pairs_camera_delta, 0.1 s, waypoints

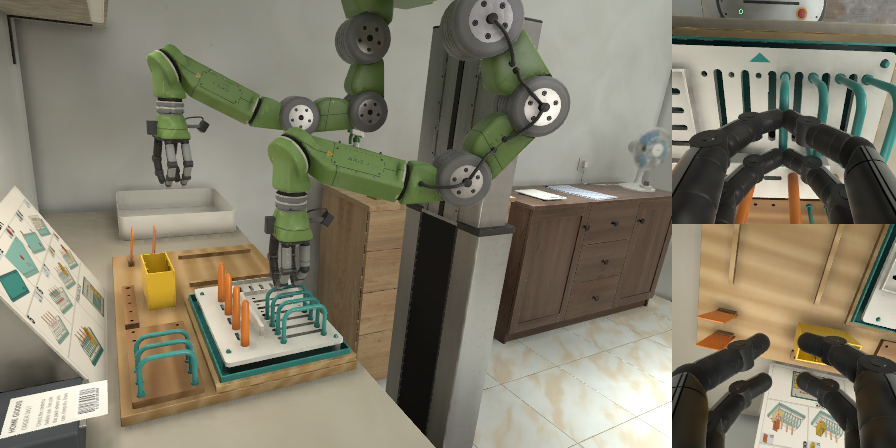R -388 -108 1053, -7 96 28, 66 26 -70, 21, tips 19 -18 147, 18 19 146, -18 18 147, -18 -19 146. L -96 112 875, -8 96 29, 46 29 -84, 0, tips 18 4 146, 18 -7 146, -18 -6 146, -18 5 146. Base. Camera 1274, 7 -96 -28

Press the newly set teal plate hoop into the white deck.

R: position x=-1 y=+0 z=+0 rotation rx=-0.1 ry=-0.3 rz=+0.2 grip=-1 index index_x=+0 index_y=-1 index_z=+0 middle middle_x=+0 middle_y=+0 middle_z=-1 ring ring_x=+0 ring_y=+0 ring_z=+0 | L: position x=+1 y=+10 z=+3 rotation rx=+0.0 ry=+0.0 rz=-0.7 thumb thumb_x=+0 thumb_y=-5 thumb_z=-2 index index_x=+0 index_y=+8 index_z=-4 middle middle_x=+0 middle_y=+10 middle_z=-4 ring ring_x=+0 ring_y=-9 ring_z=-4 | base forward=+0 left=+0 turn_left=+0.0
